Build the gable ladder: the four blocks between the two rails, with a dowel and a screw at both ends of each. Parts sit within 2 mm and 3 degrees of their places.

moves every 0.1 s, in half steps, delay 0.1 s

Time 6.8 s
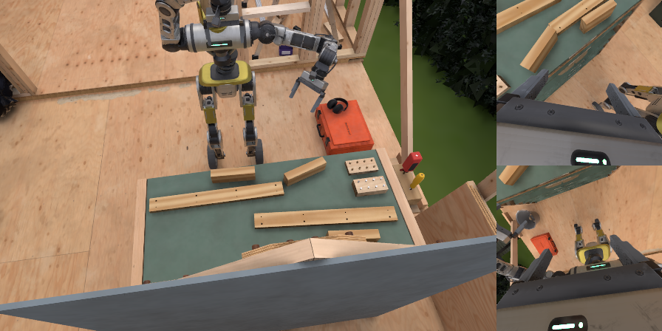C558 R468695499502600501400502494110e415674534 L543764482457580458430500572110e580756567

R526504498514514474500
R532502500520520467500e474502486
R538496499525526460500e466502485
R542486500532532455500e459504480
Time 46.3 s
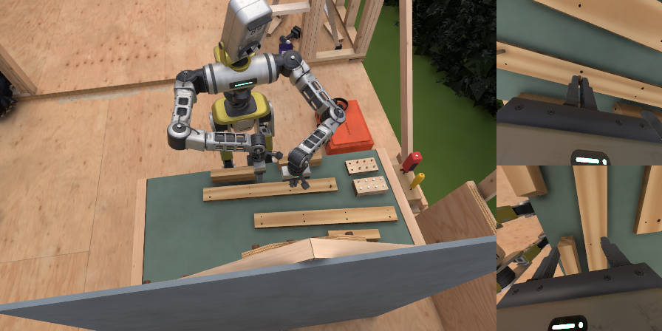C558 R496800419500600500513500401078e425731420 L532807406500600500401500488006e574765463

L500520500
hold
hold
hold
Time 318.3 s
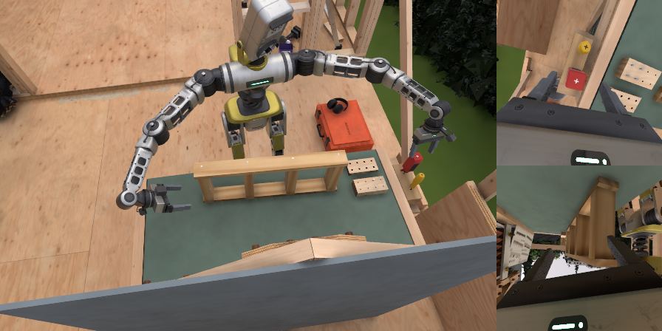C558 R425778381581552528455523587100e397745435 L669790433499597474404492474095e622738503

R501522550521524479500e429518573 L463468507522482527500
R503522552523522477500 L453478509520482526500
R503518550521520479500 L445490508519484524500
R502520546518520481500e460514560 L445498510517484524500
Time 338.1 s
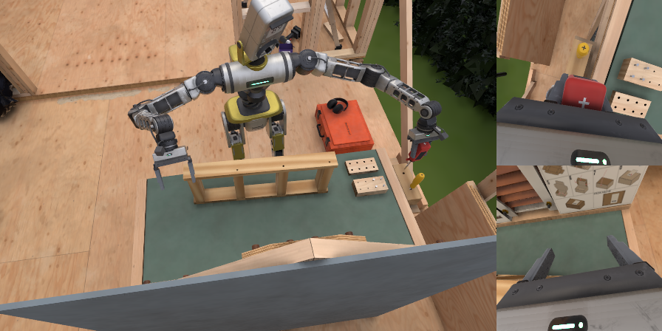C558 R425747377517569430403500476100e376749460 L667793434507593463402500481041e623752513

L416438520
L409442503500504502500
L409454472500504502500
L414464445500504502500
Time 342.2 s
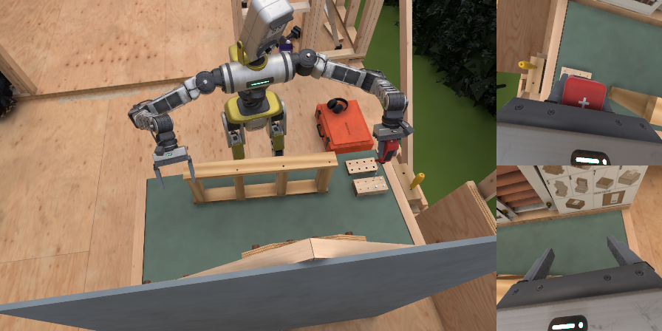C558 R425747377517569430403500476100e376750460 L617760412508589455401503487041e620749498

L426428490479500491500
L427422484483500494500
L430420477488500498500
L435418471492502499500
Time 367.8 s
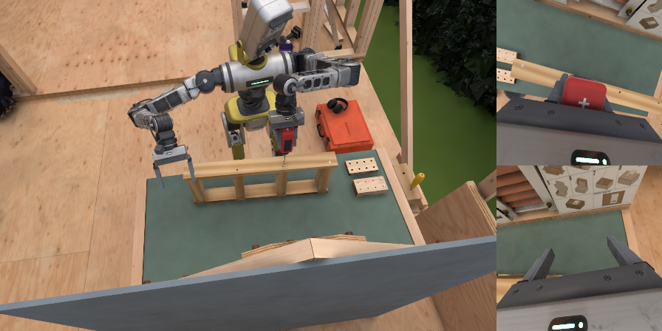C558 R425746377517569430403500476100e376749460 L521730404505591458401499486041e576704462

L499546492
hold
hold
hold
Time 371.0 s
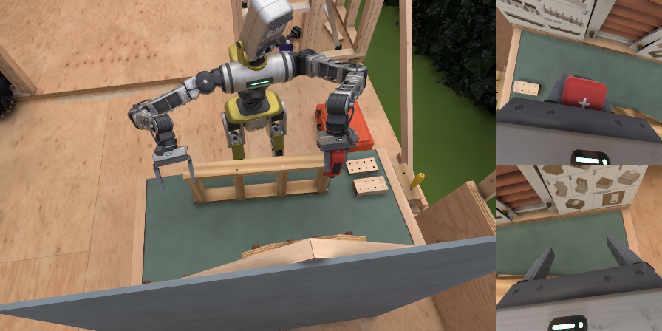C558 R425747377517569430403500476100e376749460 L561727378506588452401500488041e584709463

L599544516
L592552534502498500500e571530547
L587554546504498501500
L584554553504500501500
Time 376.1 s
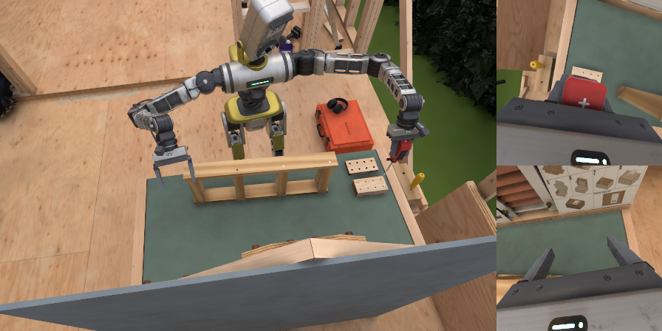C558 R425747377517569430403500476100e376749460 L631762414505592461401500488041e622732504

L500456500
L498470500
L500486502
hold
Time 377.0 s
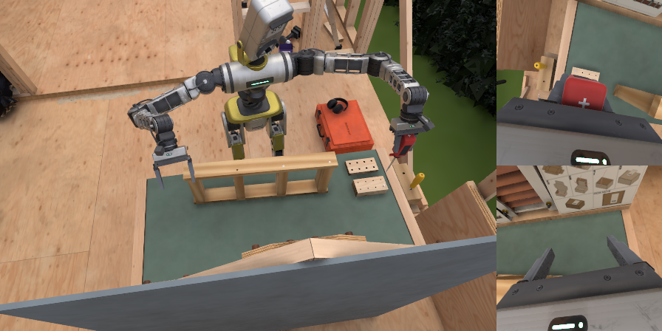C558 R425747377517569430403500476100e376749461 L631755413505592461401500488041e621729502

B500500474
R496500501 L496496499 B500500463
B500500454
B500500446
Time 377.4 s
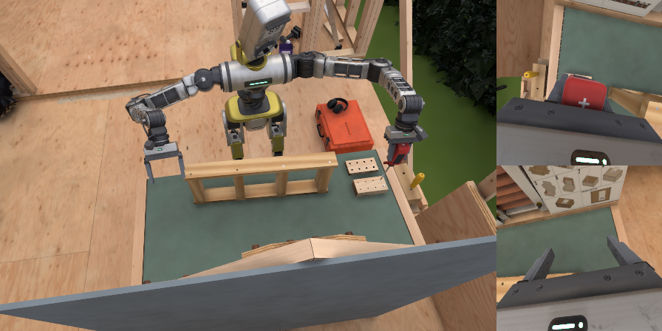C558 R413747383511569429401500484100e372749469 L621755402501592460400500496041e619729493

R498500502500502500500 B500500438
L498498500 B500500431
B500500426
L498498500 B500500422
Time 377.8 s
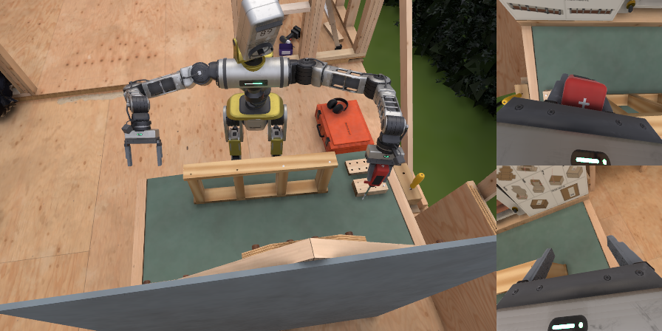C558 R388747401497569428400500504100e365749491 L597755380494592461401500515041e612729471

R498500500 B500500420
B500500419
B500500419
R500500502 B500500421
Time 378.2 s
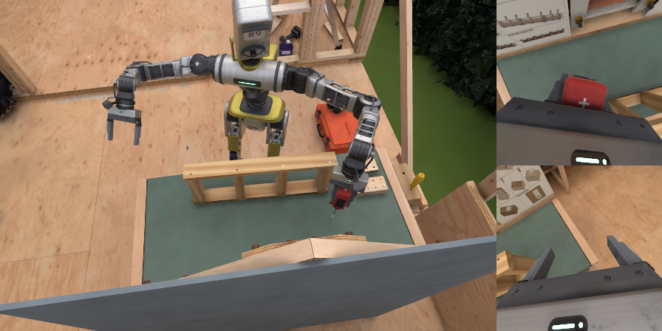C558 R363747429480569431404500527100e362749522 L560755359485592463408500538041e597729444

B500500425
B500500430
B500500436
B500500443
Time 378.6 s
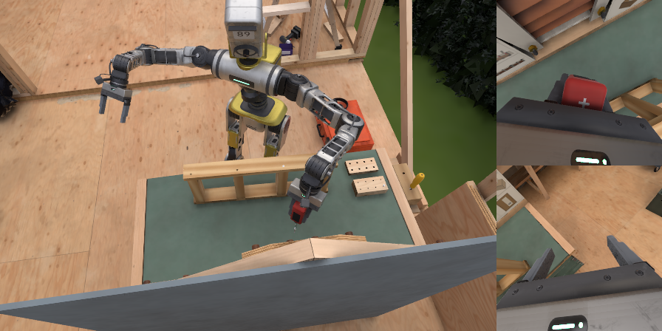C558 R346747459466569437412500548100e365749551 L524755348477592468418500557041e578729423

B500500451
R502500498 B500500460
B500500470
L504498499 B500500481
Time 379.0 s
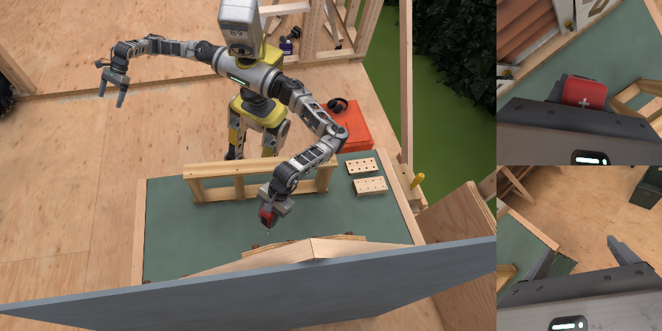C558 R339747480457569442419500559100e371749570 L500755345473592471427500568041e562729411

R500500500
R502500498500498500500 L504498501
hold
R500500500500500500500
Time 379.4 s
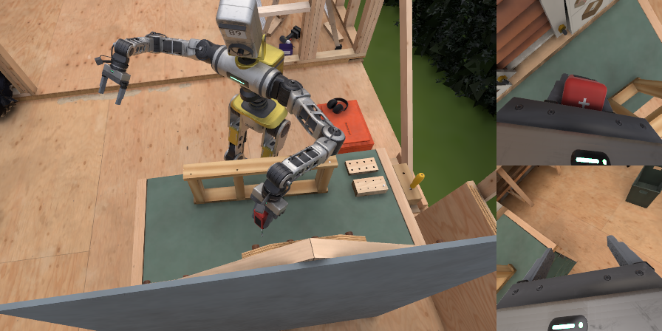C558 R339747483456569443420500560100e373749573 L496755345473592471428500570041e559729409

hold
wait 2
L491492507500498500500
L480484517500496500500
L462472530500492500500
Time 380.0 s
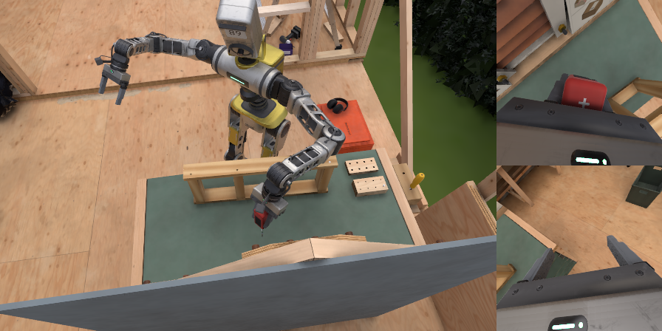C558 R339747483456569443420500561100e373749573 L496754346473592471428500569041e559729409

L445464542500490500500
L431456552500488500500
L423450557500486500500
L421448559500484500500e449464493
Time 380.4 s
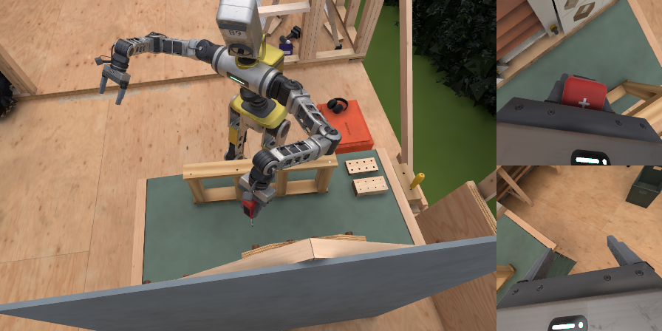C558 R339747483456569443420500561100e373749573 L485748354475592470423500564041e554726408

L423450559500486500500e445460496
L423450559500486500500e439460498
L423450557500484500500e432460502
L423450557500484500500e426460506
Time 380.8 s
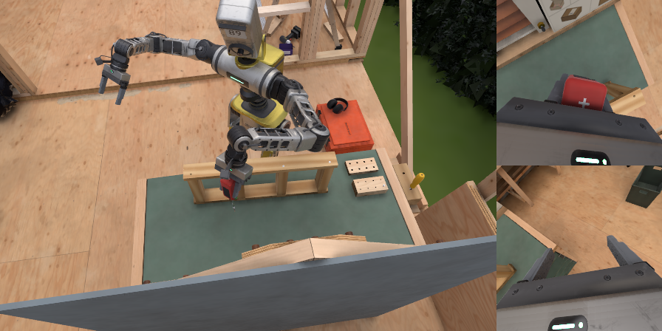C558 R339747483456569443420500561100e373749573 L469737366478592467417500555041e542718406

L423450559500486500500e423460511
L423450559500486500500e422456519
L423450559500486502500
L423450559500486502500
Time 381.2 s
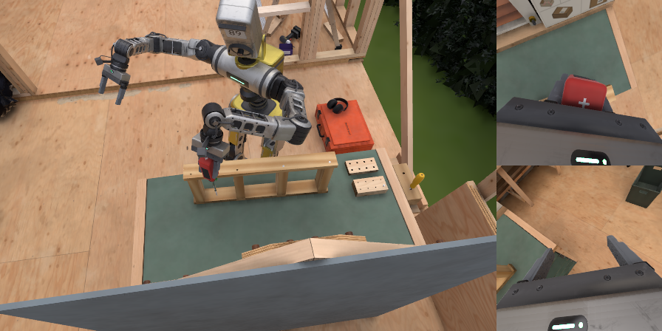C558 R339747483456569443420500561100e373749573 L452727379483592465411501545041e525709409

L423450557500486500500
L429454552500486500500
L438458547498488500500
L456470534498490500500
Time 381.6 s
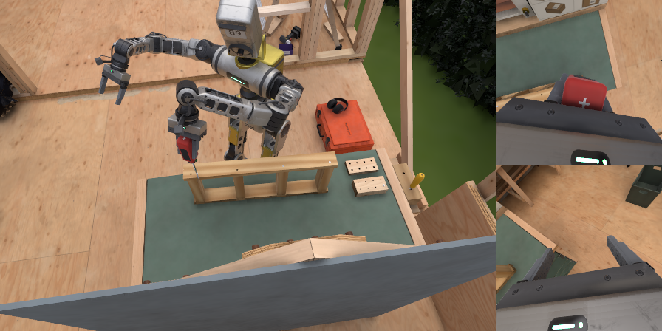C558 R339747483456569443420500561100e373749573 L436717391486592464407500536041e507701417

L473480522
L489492510500498500500
hold
hold
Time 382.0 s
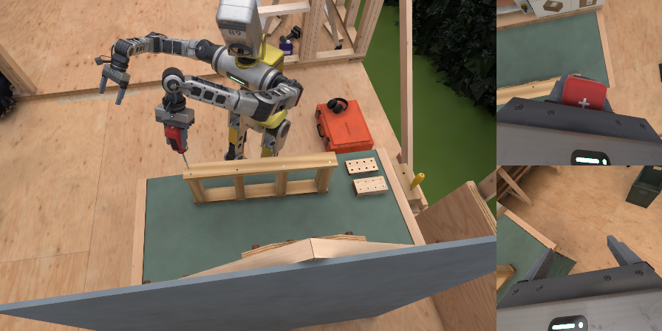C558 R339747483456569443420500561100e373749573 L429713396488592462405501531041e498698423

L500498500
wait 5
L502498502
hold
L502498500
hold
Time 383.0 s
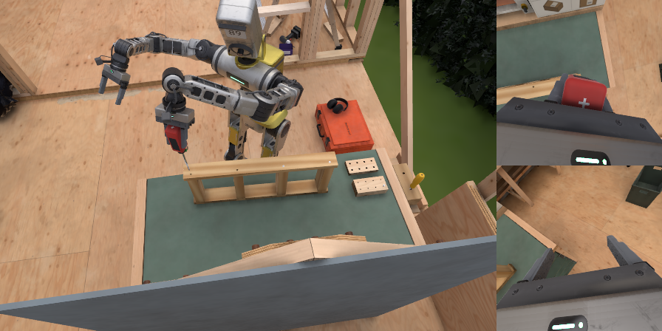C558 R339747483456569443420500561100e373749573 L430713396488592462405501531041e498698423

hold
L500506502e508496499
L501516504e514496496
L501524504e515498494
L499528504e513504492
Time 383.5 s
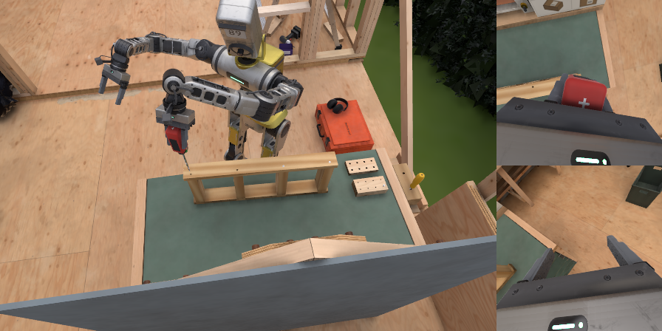C558 R339747483456569443420500561100e373749573 L430714396488592462405501531041e500698423

L498526502
L500522502
L500518502
L500514502
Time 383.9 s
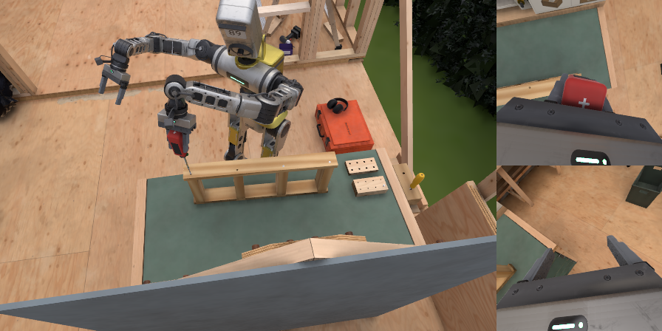C558 R339747483456569443420500561100e373749573 L429720397488592462405501531041e502699420

hold
hold
hold
L500508500
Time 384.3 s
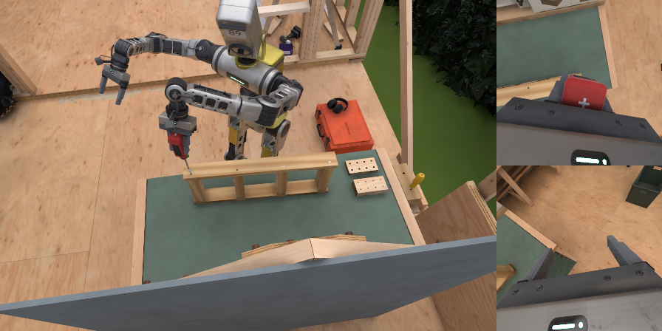C558 R339747483456569443420500561100e373749573 L429722397488592462405500531041e502700420

L500516500
L502524500
L502524502
L500526502
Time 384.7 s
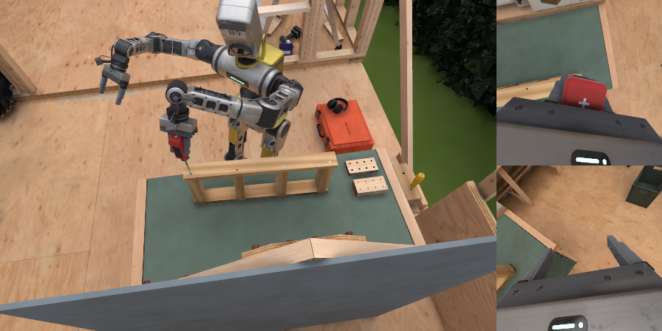C558 R339747483456569443420500561100e373749573 L429726397488592462405500531041e503702418

L498534500
L497540496
L497542494
hold
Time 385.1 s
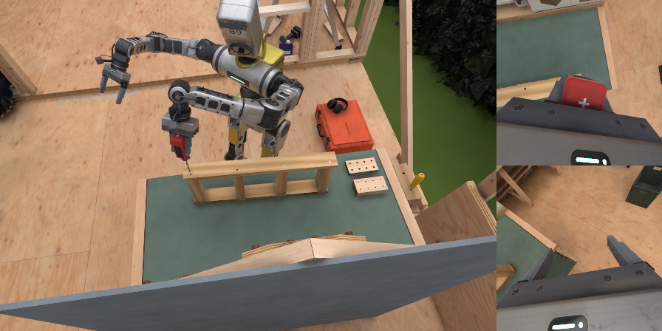C558 R339747483456569443420500561100e373749573 L430726398486591460405499531041e504702417

L495542493
L495544493
hold
hold
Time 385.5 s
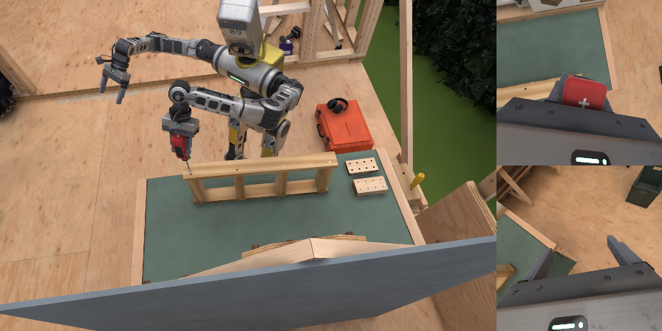C558 R339747483456569443420500561100e373749573 L430726397487591460405499530041e504703417

hold
L495544495
hold
hold
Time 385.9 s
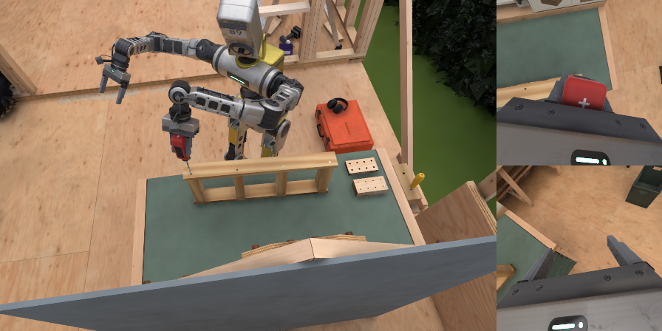C558 R339747483456569443420500561100e373749573 L430726397487591460405499530041e505703417

L493544493
hold
hold
L495544495506502497500
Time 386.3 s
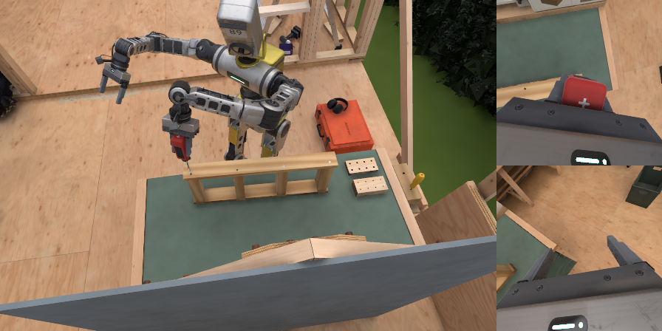C558 R339747483456569443420500561100e373749573 L430727397487591460405500530041e504703417

hold
hold
hold
L493544493
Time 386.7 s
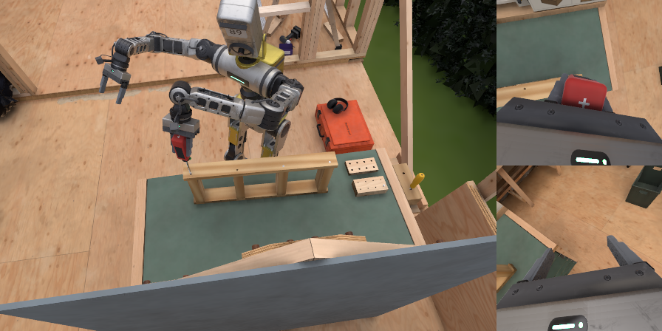C558 R339747483456569443420500561100e373749573 L430727397487591460405499530041e505703417

hold
hold
L493544495
hold
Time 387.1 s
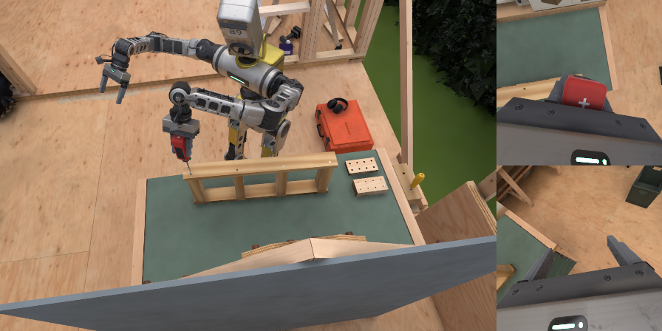C558 R339747483456569443420500561100e373749573 L430728397487591460405499530041e505703417

hold
hold
L493544495
hold
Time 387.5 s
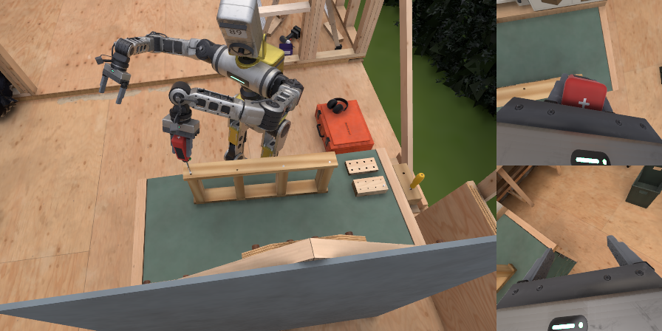C558 R339747483456569443420500561100e373749573 L430728397487591460404499530041e505703417

hold
L493544493
hold
hold
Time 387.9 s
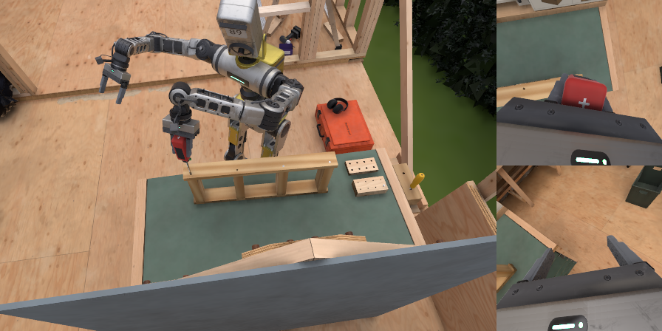C558 R339747483456569443420500561100e373749573 L430728397487591460404499529041e505704416

L493544495
hold
hold
L493544495
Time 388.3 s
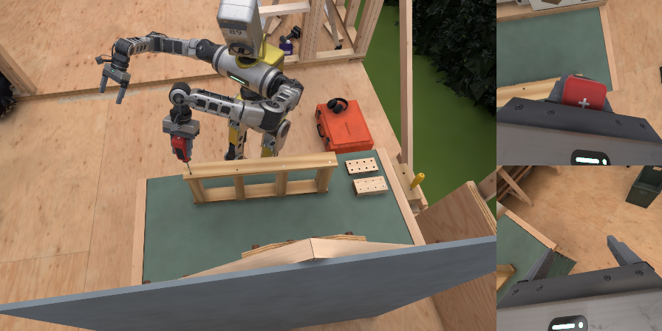C558 R339747483456569443420500561100e373749573 L430729397487591460404499529041e505704416

hold
L495544495
hold
L493544493
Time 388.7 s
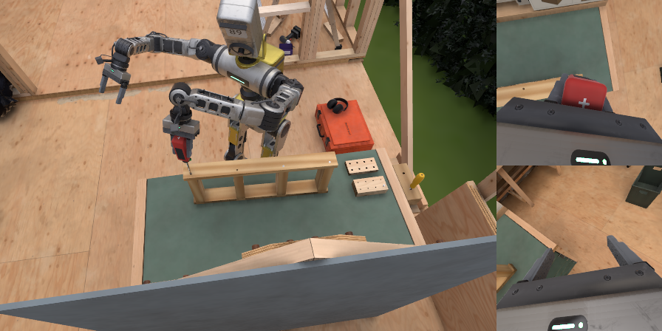C558 R339747483456569443420500561100e373749573 L430729398487591460404499529041e505704416

L493544493
L493544495
L493544495
hold
